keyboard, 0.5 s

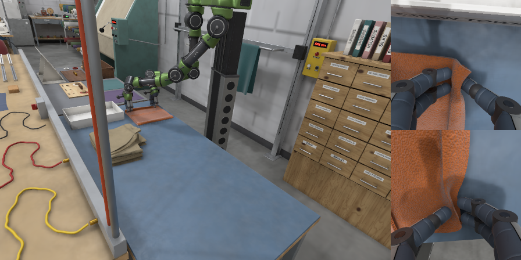R -272 719 1703, 0 100 -2, -60 2 80, 9, tips 0 -14 145, 12 10 147, -12 13 147. L -444 719 1575, 2 100 -4, -60 4 80, 9, tips 0 12 146, 12 -14 146, -12 -13 146. Base. Camera 737, 4 47 88, 100 -8 0

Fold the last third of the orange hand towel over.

R> d1 x9 thumb 0 -2 -1 index 0 -7 0 middle 0 -7 0 L> d1 s1 x9 index 0 4 1 middle 0 4 0
